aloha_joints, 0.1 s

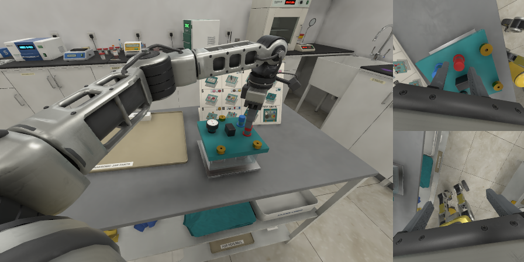R joints 140 57 -101 109 -53 110 -107, 330 -250 360, 0 0 -100, -29 -96 0, 110. L joints 96 15 -88 59 -87 96 -44, 559 94 175, 0 0 -100, -100 -3 0, 40. Torso joints 420. Base. Camera 114 43 455, 68 39 -62, 50 -86 0
[1.668, 0.260, -1.529, 1.032, -1.525, 1.680, -0.760, 0.37, 2.445, 0.994, -1.763, 1.900, -0.933, 1.923, -1.869, 1.00, 0.420, 0.000, 0.000, 0.000]

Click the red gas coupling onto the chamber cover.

[1.692, 0.255, -1.520, 1.019, -1.514, 1.704, -0.765, 0.37, 2.445, 0.996, -1.763, 1.901, -0.933, 1.923, -1.868, 1.00, 0.420, 0.000, 0.000, 0.000]
